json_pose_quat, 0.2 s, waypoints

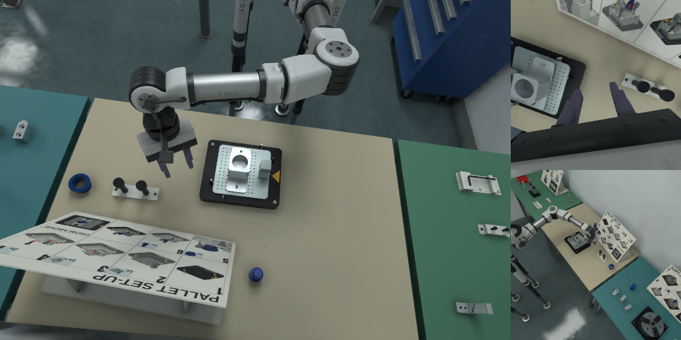R 762 -250 129, 22 15 -97, 53 -85 -1, 47. Base. Camera 1048 -114 777, -42 7 -90, -8 99 11
{"arm": {"position": [0.762, -0.250, 0.129], "rotation": [0.041, -0.952, -0.275, -0.125], "gripper": 0.047}, "base": [0.000, 0.000, 0.000]}

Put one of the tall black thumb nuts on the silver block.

{"arm": {"position": [0.776, -0.288, 0.117], "rotation": [0.028, -0.934, -0.347, -0.078]}}
